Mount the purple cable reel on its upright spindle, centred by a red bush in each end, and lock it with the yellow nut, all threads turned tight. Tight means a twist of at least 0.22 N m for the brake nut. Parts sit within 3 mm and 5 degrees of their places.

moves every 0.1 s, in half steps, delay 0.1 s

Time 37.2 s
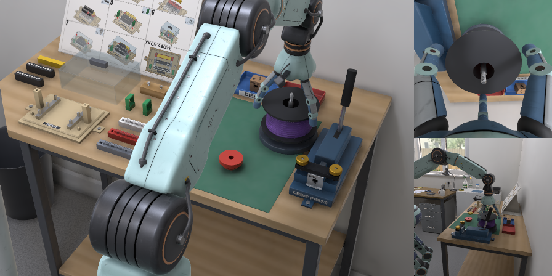C539 R549730568500600500447500585142t500418646i571541646m429541646e512637497

R500476500
R500478500
R500486500
hold
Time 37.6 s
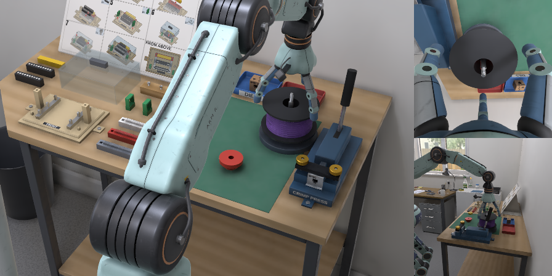C539 R549726568500600500447500585142t500418646i571541646m429541646e511635496

hold
hold
R494482494t500512500i489494500m511494500
R482464485
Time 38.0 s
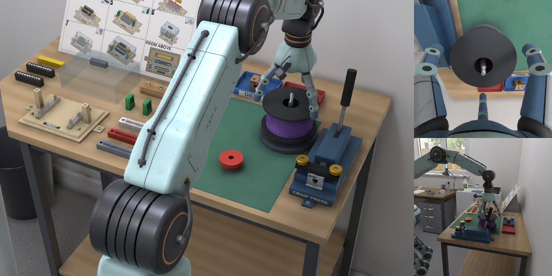C539 R549724568500600500447500585142t500421647i568539647m431540647e511634495

R455460467t500511500i490494500m510494500
R432472450t500507500i490494500m509494500
R420488441t500506500i490494500m510494500
R419506437t500505500i490494500m510494500
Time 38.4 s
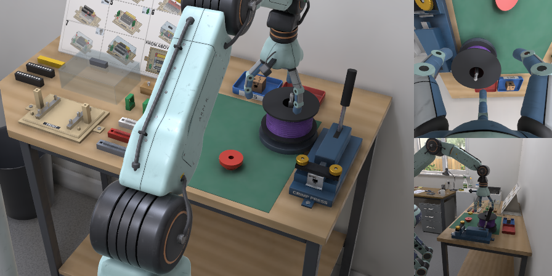C539 R536718558500600501447499585111t500434647i554531647m445531647e503618487

R419522437t500506500i490494500m510495500
R419532439t500507500i490494500m510494500
R426546445t500508500i496498500m508495500
R437554454t500508500i496498500m504498500
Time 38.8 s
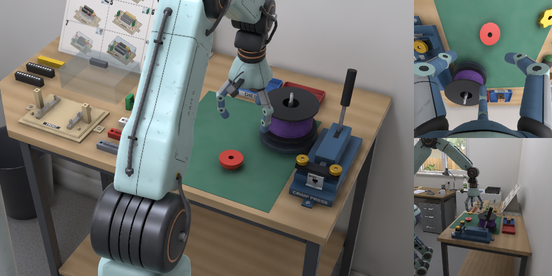C539 R519725545500600501447500585089t500443647i543525647m457525647e495609481

R459554468t500509500m503499500
R480544484t500499500i499499500m501499500
R492526494t500503500i491495499m510494499
Rt500504500i499499500m501499500
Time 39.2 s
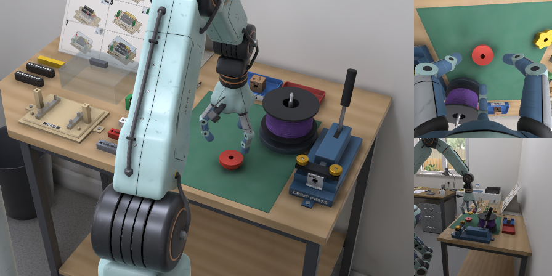C539 R513734541500600500447500585081t500447647i541523647m460523647e493610483

Rt500509499i491495499m509495499
Rt500503499i503502500m496502500
R502504499
R502522499t500499500
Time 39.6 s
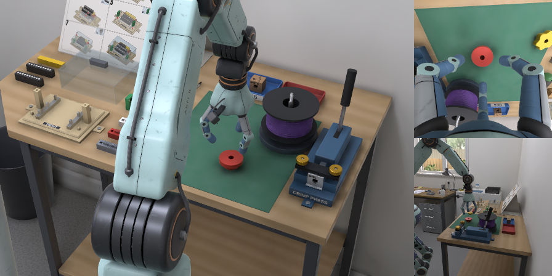C539 R513734541500600500447500585071t500454646i537521646m464521646e493611483

R501540497
R501550497m499501500
R501552497
R500542500
